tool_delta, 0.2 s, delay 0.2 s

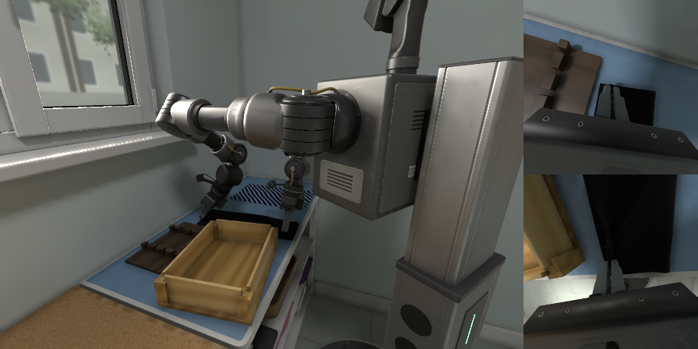R 73 419 738, -20 97 -15, 31 20 93, 4. L -235 416 849, -55 81 20, 34 0 94, 4. Base. Camera 456, -1 29 96, 100 2 0

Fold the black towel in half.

R500500500500500500520 L500500500500500500520 B500500500
